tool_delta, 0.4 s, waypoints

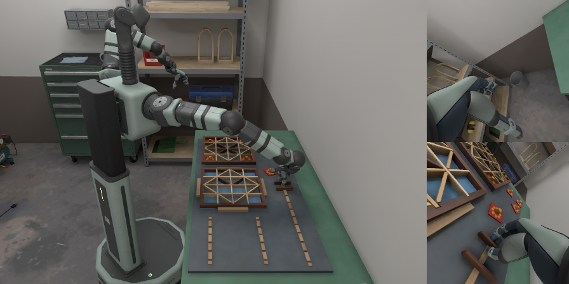R 313 804 1100, 1 100 0, 0 0 100, 13, tips 13 27 104, 20 53 105, 6 52 105, -8 34 55. L -186 581 1725, 0 100 0, -70 0 -71, 81, tips 13 10 103, 18 -89 104, 3 -89 105, -11 -90 102. Base. Camera 834, 0 48 88, 100 -1 0

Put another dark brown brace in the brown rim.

R500501501499500499489t500507498i499496499m500496499r500500497 L500500500500500500500 B500500500
